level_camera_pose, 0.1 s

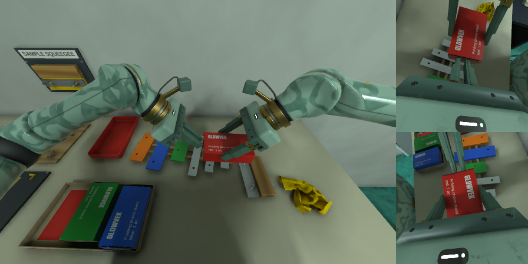R 73 275 232, -68 73 3, 4 0 100, 75. L -2 274 239, 66 75 -1, -2 0 -100, 10. Base. Camera 1238, 0 71 71, 100 0 0
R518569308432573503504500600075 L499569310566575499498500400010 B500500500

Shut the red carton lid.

R518569308431573503504500600067 L501568309566575499498500400010
